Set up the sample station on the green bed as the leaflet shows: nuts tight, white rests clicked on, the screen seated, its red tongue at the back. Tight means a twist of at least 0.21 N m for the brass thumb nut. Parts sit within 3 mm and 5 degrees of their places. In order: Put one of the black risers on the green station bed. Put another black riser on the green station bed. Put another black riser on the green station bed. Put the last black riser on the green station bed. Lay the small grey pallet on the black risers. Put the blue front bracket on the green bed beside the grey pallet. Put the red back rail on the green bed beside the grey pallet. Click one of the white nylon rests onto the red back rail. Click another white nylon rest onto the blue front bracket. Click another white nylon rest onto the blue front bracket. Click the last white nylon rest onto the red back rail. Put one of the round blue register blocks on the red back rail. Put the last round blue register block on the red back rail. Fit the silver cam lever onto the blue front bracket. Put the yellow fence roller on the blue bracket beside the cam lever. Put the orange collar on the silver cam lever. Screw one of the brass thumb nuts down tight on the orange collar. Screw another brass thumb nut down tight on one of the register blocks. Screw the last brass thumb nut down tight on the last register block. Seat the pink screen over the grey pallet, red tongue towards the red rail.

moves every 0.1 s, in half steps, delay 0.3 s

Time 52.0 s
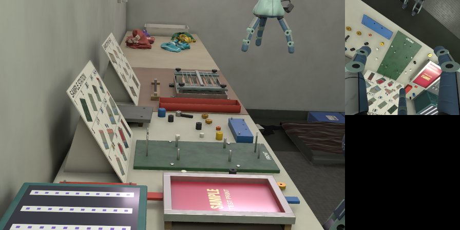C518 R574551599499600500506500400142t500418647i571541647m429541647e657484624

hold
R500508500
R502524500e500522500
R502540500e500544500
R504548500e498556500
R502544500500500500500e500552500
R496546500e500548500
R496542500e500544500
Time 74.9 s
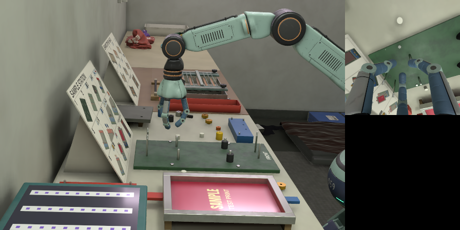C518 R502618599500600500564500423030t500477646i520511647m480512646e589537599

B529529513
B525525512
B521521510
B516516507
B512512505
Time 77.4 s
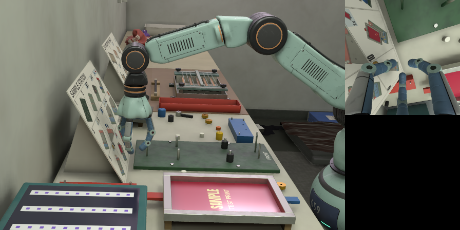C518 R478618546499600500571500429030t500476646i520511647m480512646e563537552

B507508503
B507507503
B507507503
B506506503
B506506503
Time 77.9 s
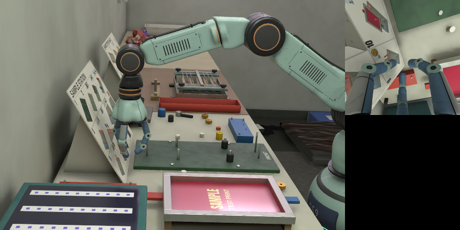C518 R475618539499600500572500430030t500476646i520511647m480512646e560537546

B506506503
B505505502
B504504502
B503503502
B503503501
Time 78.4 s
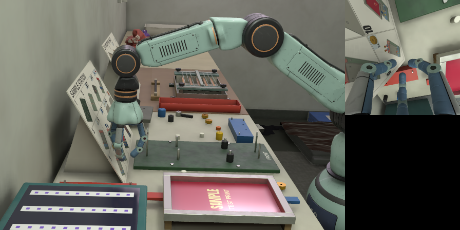C518 R473618533500600500573500431030t500476646i520511647m480512646e558537541

B503503501
hold
hold
hold
hold
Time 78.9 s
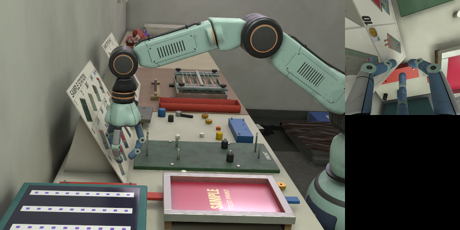C518 R472618530500600500573500432030t500476646i520511647m480512646e556537539

B501501500
hold
hold
B501501501
B502502501
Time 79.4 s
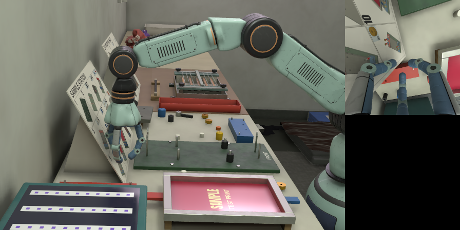C518 R472618530499600500573500432030t500476646i520511647m480512646e556537538

B502502501
B502502501
B502502501
B503502501
B503503501
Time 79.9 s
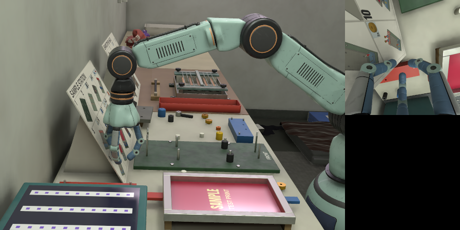C518 R471618529500600500573500432030t500476646i520511647m480512646e556537537

B503503501
B503503502
B503503502
B503503501
B503503501
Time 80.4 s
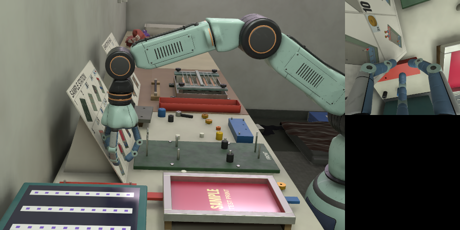C518 R470618526500600500573500432030t500476646i520511647m480512646e555537535

B504504502
B504504502
B504504502
B504504502
B504504501
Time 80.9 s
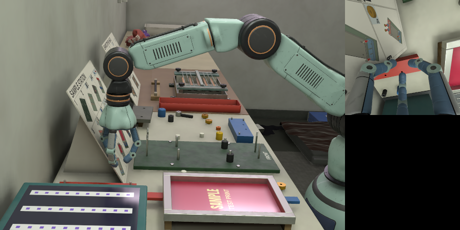C518 R469618524499600500574500432030t500477646i520511647m480512646e554537533

B504504501
B503504502
B503503502
B504503502
B504504502
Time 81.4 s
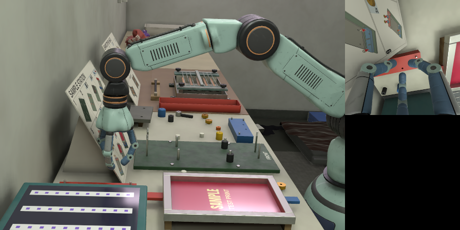C518 R468618519499600500574500433030t500477646i520511647m480512646e552537529

Rt500500501 B504504502
B504504501
B504504501
B503503502
Rt500500499 B503503502
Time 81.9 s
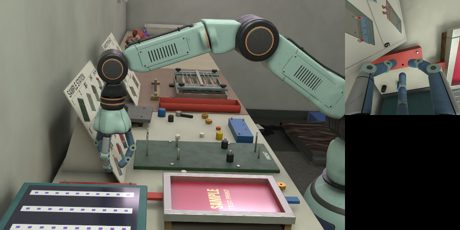C518 R467618516499600500575500433030t500477646i520511647m480512646e551537526

B503503501
B503503501
B503503501
B503503501
B503503501
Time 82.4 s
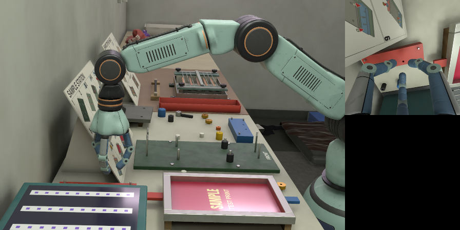C518 R465618513499600500575500434030t500477646i520511647m480512646e550537524

B502502501
B502502501
hold
B502501501
B501501501
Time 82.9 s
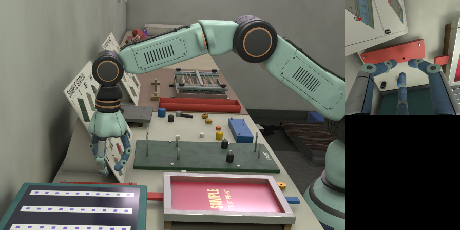C518 R465618510500600500575500434030t500477646i520511647m480512646e549537522

B501501501
B501501500
hold
hold
B502503502
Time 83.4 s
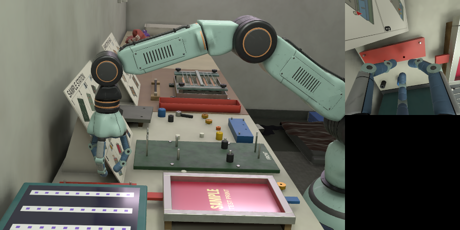C518 R464618509499600500576500434030t500477646i520511647m480512646e549537521

B509509505
B518518508
B524524510
B524524510
B519519509
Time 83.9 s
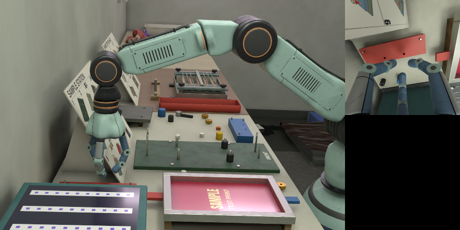C518 R463617505499600500576500435030t500477646i520511647m480512646e548537518

B511511505
hold
hold
hold
hold
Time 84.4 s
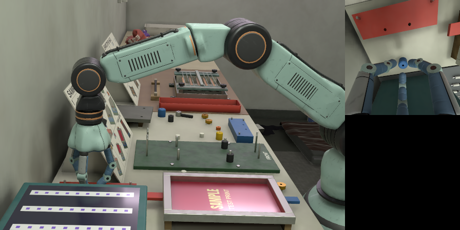C518 R457618487500600500578501437030t500477646i520511647m480512646e541537502

hold
hold
hold
R483486492498500502500
R462472480499500506500
R436476467497498510500
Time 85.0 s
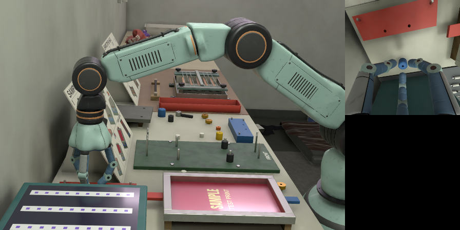C518 R458618488500600500578500437030t500477646i520511647m480512646e542537503

R421490458495498513500
R430504465495498511500
R445512474497498508500
R462518480497500506500
R479524488
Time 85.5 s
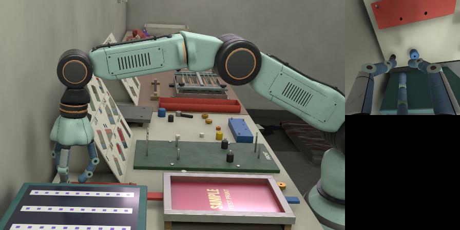C518 R445613482493600498578504438030t500477646i520511647m480512646e535549500

R491522495
R498512498
hold
hold
hold
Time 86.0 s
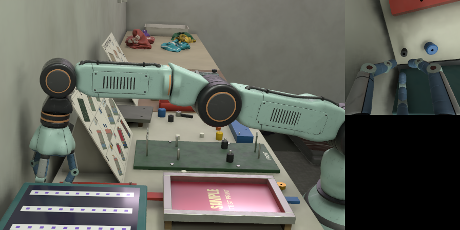C518 R437618477489599496578506438030t500477646i520511647m480512646e527570498

hold
R500516502
R498532504
R498538504
R498538504
R498536504500500502500
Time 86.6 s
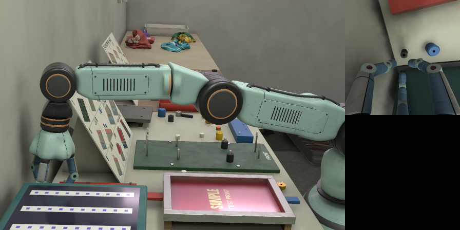C518 R437620477489599496578506438030t500477646i520511647m480512646e528568498

R500536504
R500534502
R500532500t500504500i495498500m504498500
R500524500
R500514500t500504500i495498500m504498500
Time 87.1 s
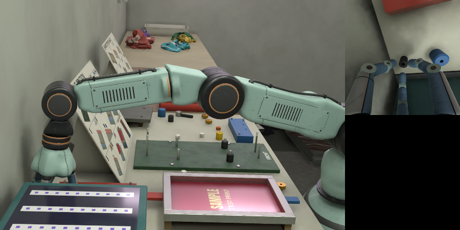C518 R436631478488599496578507438030t500477646i520511647m480512646e529565499

R500508500t500504500i495497500m504498500
Rt500504500i496497500m504498500
Rt500504500i495497500m504498500
Rt500503499i495497497m504497498
Rt500509495i487492492m512493493
